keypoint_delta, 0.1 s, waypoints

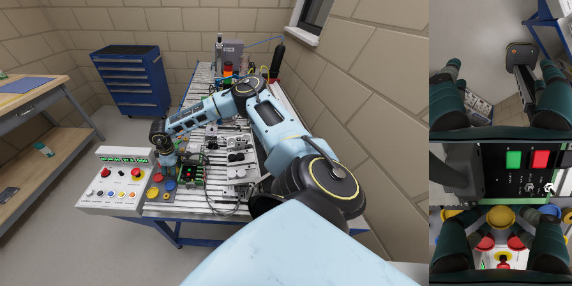R -178 540 355, 0 100 0, -5 0 -100, 29, tips 19 -22 131, 19 23 131, -19 23 131, -19 -23 131. L -443 267 -69, 0 100 0, 70 0 72, 112, tips 19 66 131, 19 -66 131, -19 -66 131, -19 66 131. Base. Head -46 46. Camera 571, 0 72 70, 100 0 0

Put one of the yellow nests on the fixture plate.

R500500500498501482501501518t500512496i500481493m500481493r500518493 L501499500500501501500501501 B500500500 E499498
